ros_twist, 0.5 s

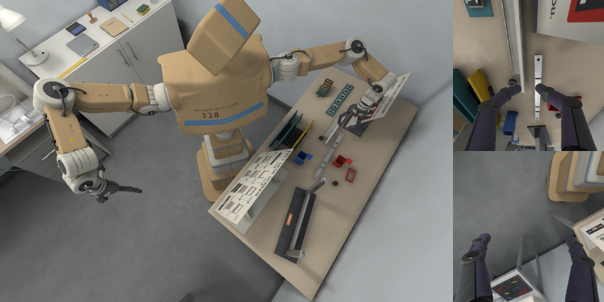R 316 -487 338, 0 0 -100, 0 100 0, 126, tips 0 -74 146, 0 74 147. L 174 643 111, 12 -24 -96, 79 61 -5, 23, tips 0 20 146, 0 -20 147. Base. Camera 609 -86 1149, -41 6 -91, 25 97 -5

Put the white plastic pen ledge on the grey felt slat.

right_twist: {linear: {x: 0.000, y: 0.000, z: 0.000}, angular: {x: 0.00, y: 0.00, z: 0.00}}
right_gripper: {position: 0.126}
right_thumb: {thumb_x: 0.000, thumb_y: 0.000, thumb_z: 0.000}
right_index: {index_x: 0.000, index_y: 0.000, index_z: 0.000}
left_twist: {linear: {x: -0.083, y: 0.056, z: -0.033}, angular: {x: 0.05, y: -0.07, z: -0.06}}
left_gripper: {position: 0.024}
left_thumb: {thumb_x: 0.000, thumb_y: 0.000, thumb_z: 0.000}
left_index: {index_x: 0.000, index_y: 0.000, index_z: 0.000}
cmd_vel: {linear: {x: 0.000, y: 0.000}, angular: {z: 0.000}}
